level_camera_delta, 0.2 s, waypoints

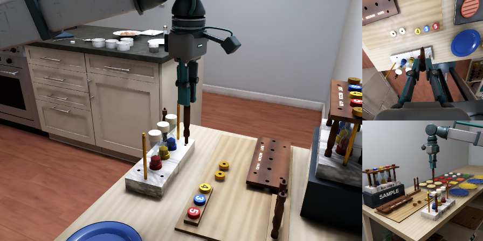R 16 227 592, 0 100 0, -53 0 -85, 12. Base. Camera 488, 1 43 90, 100 -1 0

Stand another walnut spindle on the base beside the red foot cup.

R435503528500476500488
